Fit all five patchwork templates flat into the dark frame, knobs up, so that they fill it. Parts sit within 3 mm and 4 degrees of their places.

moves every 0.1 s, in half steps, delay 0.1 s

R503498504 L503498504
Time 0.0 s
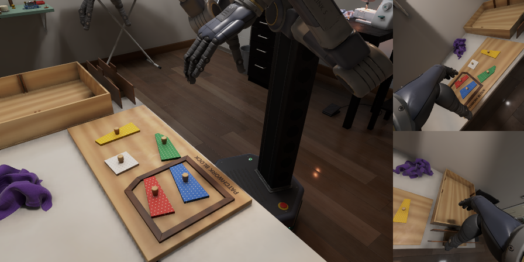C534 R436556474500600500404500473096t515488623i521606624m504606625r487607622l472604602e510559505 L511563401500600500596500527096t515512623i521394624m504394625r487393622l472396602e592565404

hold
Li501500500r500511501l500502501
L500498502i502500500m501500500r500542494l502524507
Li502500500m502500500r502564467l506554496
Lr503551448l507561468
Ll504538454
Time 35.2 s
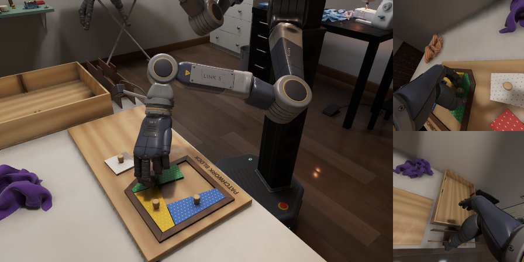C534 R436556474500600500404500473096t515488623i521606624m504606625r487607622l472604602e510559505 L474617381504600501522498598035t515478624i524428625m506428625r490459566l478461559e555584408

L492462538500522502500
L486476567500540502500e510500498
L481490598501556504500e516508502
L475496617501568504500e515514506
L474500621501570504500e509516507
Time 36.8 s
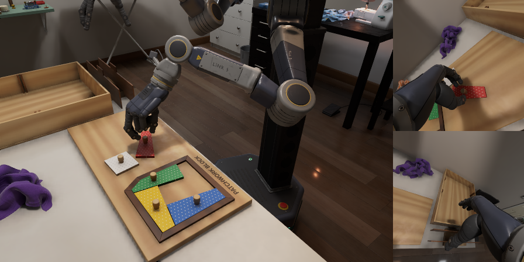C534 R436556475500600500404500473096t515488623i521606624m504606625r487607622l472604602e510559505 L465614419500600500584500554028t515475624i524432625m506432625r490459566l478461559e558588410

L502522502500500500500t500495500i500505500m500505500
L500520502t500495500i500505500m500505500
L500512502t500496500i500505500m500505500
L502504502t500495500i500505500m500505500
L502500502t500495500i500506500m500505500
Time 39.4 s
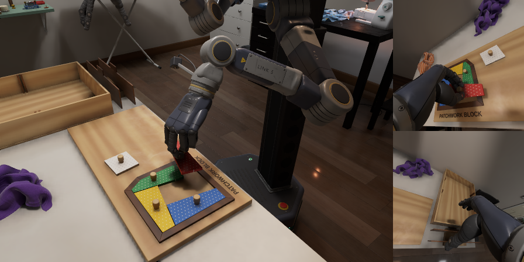C534 R436556474500600500404500473096t515488623i521606624m504606625r487607622l472604602e510559505 L493608389500600500561500579009t515466625i524442625m506442626r490459565l479461559e582589412

L514524488e512512512
L504520499
L500512502
hold
hold
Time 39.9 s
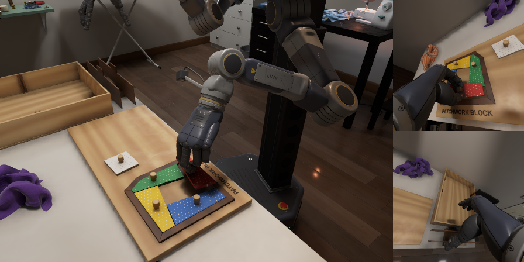C534 R436556475500600500404500473096t515488623i521606624m504606625r487607622l472604602e510559505 L498614384500600500556500583009t515466625i524442625m506442626r490459565l479461559e586591415

hold
L501504504499502496500
L501510504499504492500
L501514504
L501516504
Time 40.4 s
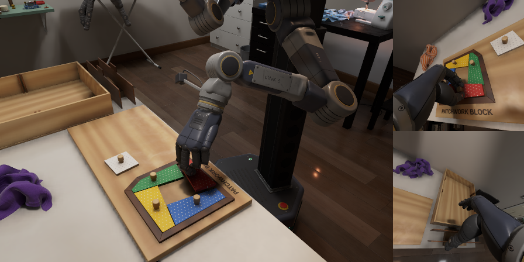C534 R436556475500600500404500473096t515488623i521606624m504606625r487607622l472604602e510559505 L498615384503600499557499582009t515466625i524442625m506442626r490459565l479461559e585591414

L501514504
L500508502
L502504502
L503504504
L501504506
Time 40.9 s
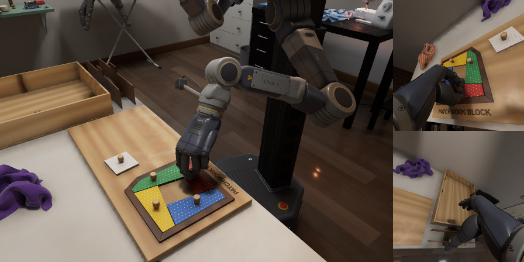C534 R436556474500600500404500473096t515488623i521606624m504606625r487607622l472604602e510559505 L498619384503600499558499582009t515466625i524442625m506442626r490459565l479461559e585593416

L501502506
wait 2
Lt500499500
Lm500501500
Lt500501500i500499500m500499500
Lt500502500i500497500m500498500
Lt500504500i500496500m500496500
L500498502t500505500i500495500m500495500
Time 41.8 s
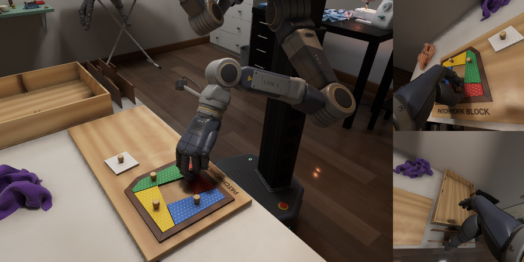C534 R436556475500600500404500473096t515488623i521606624m504606625r487607622l472604602e510559505 L498619385503600499558499582011t515467624i524441625m506440626r490459565l479461559e585593416

L500492502t500514500i500486500m500487500r500500501
L502484502i500485500m500490500l500500501
L500468502t500507500i500492500
L496456503500502500500t500501500i500499500
L475460510500512500500e480472475
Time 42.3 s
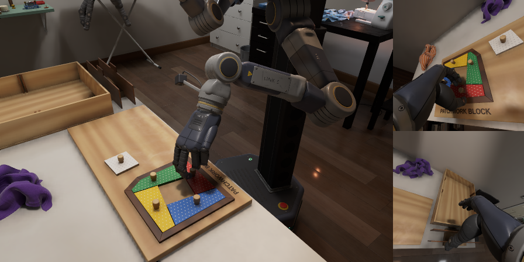C534 R436556474500600501404500473096t515488623i521606624m504606625r487607622l472604602e510559505 L497615385503600499558499582038t515480624i524426625m506428626r490459566l479461559e585592415

L450474518500524500500
L419486527500538502500
L398494532502550502500
L388498535502554502500e428474479
L386498536501556504500e423472484
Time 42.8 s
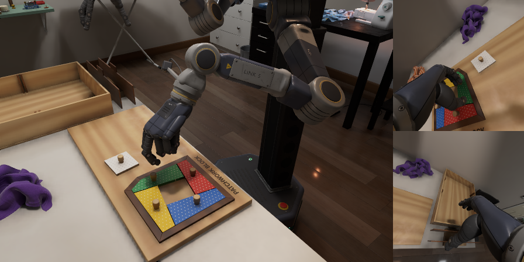C534 R436556475500600500404500473096t515488623i521606624m504606625r487607622l472604602e510559505 L481610390503600500578498563036t515479625i524428625m506428626r490459566l479461559e574586408

L390500535501552504500e422476492
L402504531501548504500e425480497
L433510522501534504500
L464512514501518504500
L487508506
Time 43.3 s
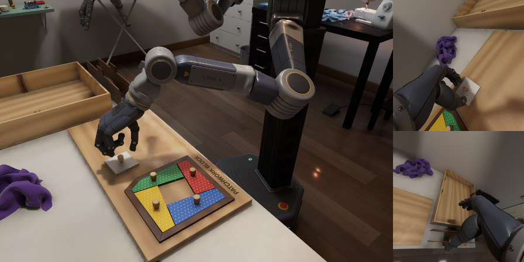C534 R435556475500600500404500473096t515488623i521606624m504606625r487607622l472604602e510560505 L453612397501600500597499522036t515479625i524428625m506428626r490459566l479461559e554580406

hold
L502500502498500500500
hold
L502500502t500495500i500503501m500505500
L502504502t500494500i500504501m500506500
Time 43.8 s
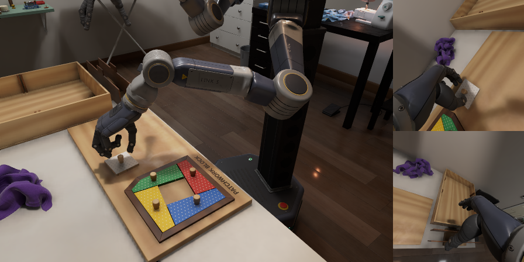C534 R436556474500600500404500473096t515488623i521606624m504606625r487607622l472604602e510559505 L452613398500600500598500521036t515479625i524428625m506428626r490459566l479461559e553580406

L502512502t500494500i500505500m500506500
L502518502t500495500i500507500m500506500
L502522502t500495500i500507500m500506500
L502518502t500496500i500506500m500506500
L500512502t500496500i500507500m500506500
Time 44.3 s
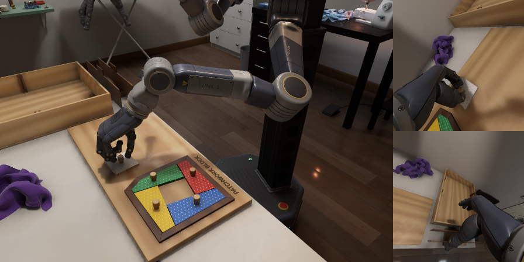C534 R436556474500600500404500473096t515488623i521606624m504606625r487607622l472604602e510559505 L452618398500600500598500521018t515470625i524437626m506438626r490459566l479461559e554582407

L500506502t500495500i500507500m500506500
Lt500495500i500507500m500506500
Lt500500499i500507499m500501499
Lt500498499i500502499m500502499
Lr500500499l500500499
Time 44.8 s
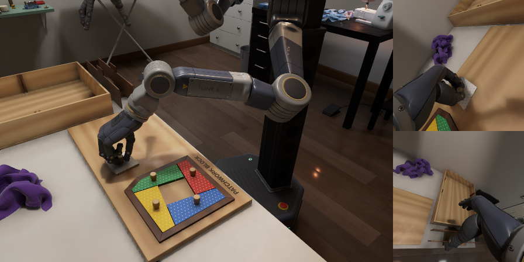C534 R436556475500600500404500473096t515488623i521606624m504606625r487607622l472604602e510559505 L452619398500600500598500521009t515468625i524445626m506443626r490459566l479461559e554583408

hold
hold
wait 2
L502496502
L502490502
L502480502
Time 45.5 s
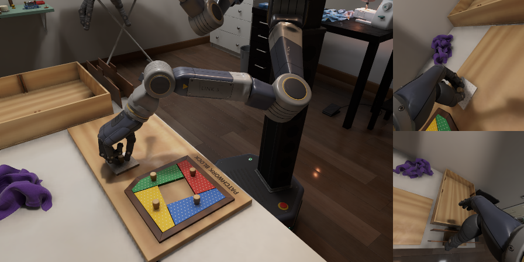C534 R436556474500600500404500473096t515488623i521606624m504606625r487607622l472604602e510559505 L452619398500600500598500521009t515468625i524444626m506443626r490459565l478461559e554583408

L502462502
L504448499500496500500
L519454491500480500500e508478489
L539470476500462500500e525488490
L561486460500442500500e538504496
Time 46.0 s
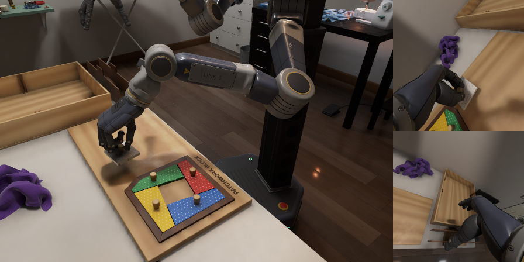C534 R436556475500600500404500473096t515488623i521606624m504606625r487607622l472604602e510559505 L455609396500600500595500531009t515468625i524444626m506443626r490459565l478461559e554579406

L575494450500424500500e538512500
L581498445500416500500e533512501
L583498445500416500500e523508503
L583498445500416498500e512506502
L579500447500418498500e504504501
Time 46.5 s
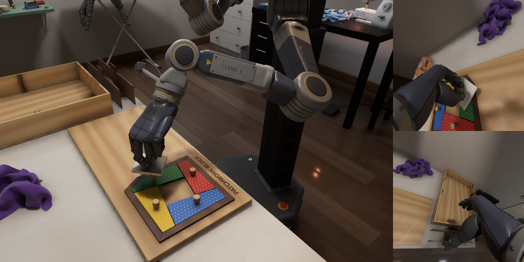C534 R436556474500600501404500473096t515488623i521606624m504606625r487607622l472604602e510559505 L475608381499600500552500586009t515468625i524444626m506443626r490459565l478461559e564582406

L566504457500432498500e500504502
L550510468500450498500e498504502
L528520484500472498500
L509524495
L502520502
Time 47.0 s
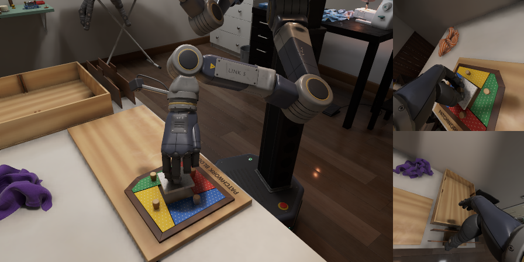C534 R436556474500600500404500473096t515488623i521606624m504606625r487607622l472604602e510560505 L488611372500600500508500600009t515468625i524444626m506443626r490459565l478461559e565583407

L501512504
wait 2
L502498502
hold
L500498502
L500500502500498498500
L500504500499496496500
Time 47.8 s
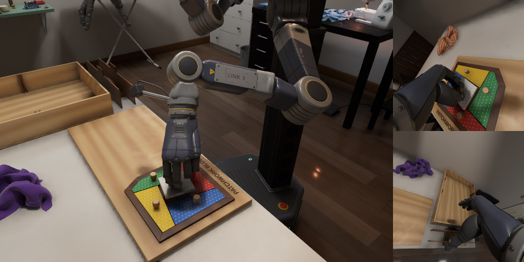C534 R436556474500600500404500473096t515488623i521606624m504606625r487607622l472604602e510559505 L488614372500600500507500600009t515468625i524444626m506443626r490459565l478461559e566585407

L498504500497496496500
L500504502
L502508502500498498500
L502512502
L501512504
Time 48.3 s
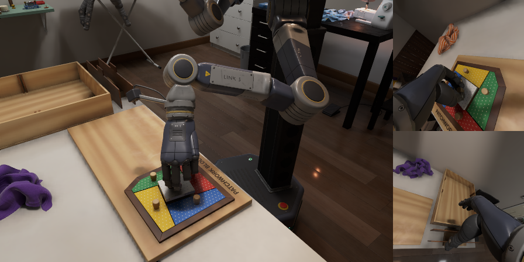C534 R436556475500600500404500473096t515488623i521606624m504606625r487607622l472604602e510559505 L488616372503600500505500600009t515468625i524444626m506443626r490459565l478461559e564585408

L501510504
L502508502
L502506502
hold
L500500502
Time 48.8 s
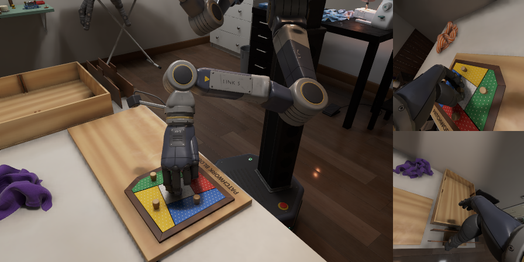C534 R436556475500600500404500473096t515488623i521606624m504606625r487607622l472604602e510559505 L488619372503600500504500600009t515468625i524444626m506443626r490459565l478461559e564586408

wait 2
Lm500501499r500500499
Lt500499500r500500499
L502498502t500501500i500499500m500499500r500500501
Lt500502500i500497500m500498500r500500501
Lt500504500i500496500m500496500
Lt500505500i500495500m500495500
Lt500513500i500486500m500487500
Lt501514499m500488500l500500501
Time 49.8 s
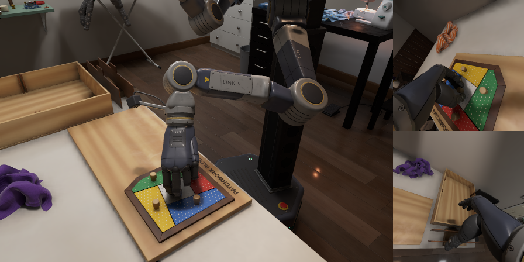C534 R436556474500600501404500473096t515488623i521606624m504606625r487607622l472604602e510559505 L488619372503600500504500600016t515471625i524441626m506440625r490460565l478461559e564587408

Lt500508500i500490500
Lt500499500m500497500r500500501l501500501
hold
Lt500496500
Li499500500
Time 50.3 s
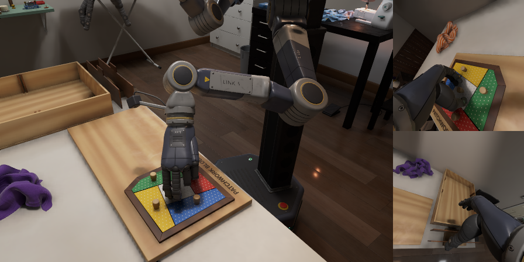C534 R436556475500600500404500473096t515488623i521606624m504606625r487607622l472604602e510559505 L488619372503600500504500600037t515480625i524428626m506428626r490460566l479461560e564587408

hold
L501496504
L503488504501500504500
L502474502501502508500e507490495
L506448501e506476487
L512422500500506502500
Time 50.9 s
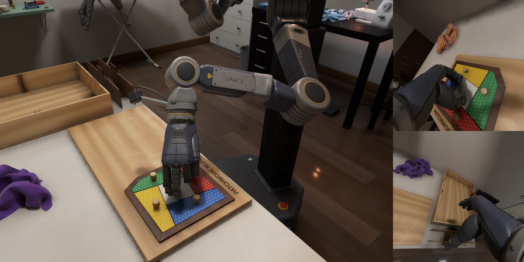C534 R436556474500600500404500473096t515488623i521606624m504606625r487607622l472604602e510559505 L488615372500600500505500600035t515478624i523428626m506428626r490460566l479461560e565586408

L530406497500518500500
L549402492500530500500
L563404490500538500500e565464488
L565412490500538500500e566464492
L548436495500528500500
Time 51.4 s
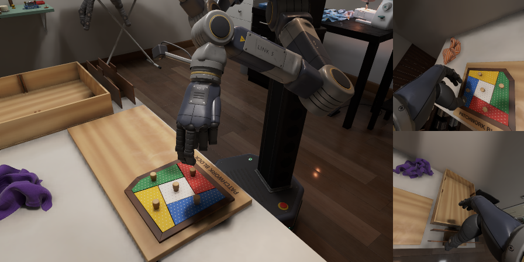C534 R436556475500600500404500473096t515488623i521606624m504606625r487607622l472604602e510559505 L498593370500600500525500597035t515478624i523428626m506428626r490460566l479461560e575577404

L526464498500516500500
L510486500
L504496501500502500500
hold
hold
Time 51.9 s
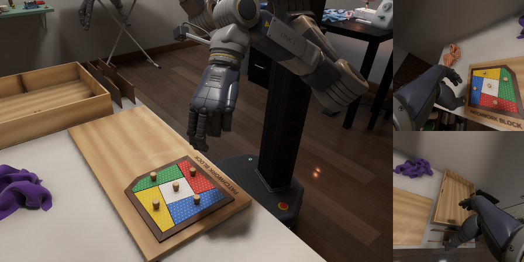C534 R435556475500600500404500473096t515488623i521606624m504606625r487607622l472604602e510559505 L505584369500600500539500592035t515478624i523428626m506428626r490460566l479461560e581574404

L500498502
hold
hold
hold
hold
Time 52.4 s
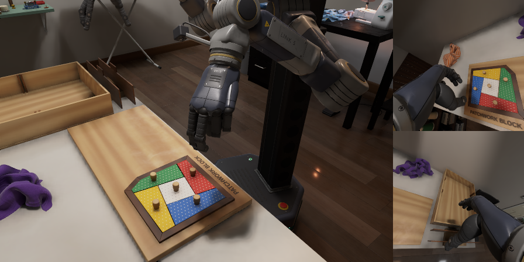C534 R436556474500600500404500473096t515488623i521606624m504606625r487607622l472604602e510559505 L504584369500600500539500592035t515478624i523428626m506428626r490460566l479461560e581574404

hold
hold
hold
hold
hold
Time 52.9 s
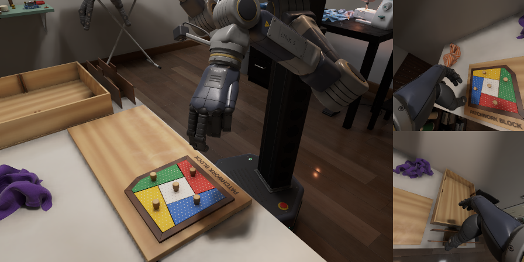C534 R436556475500600500404500473096t515488623i521606624m504606625r487607622l472604602e510559505 L504584369500600500539500592035t515478624i523428626m506428626r490460566l479461560e581574404

done
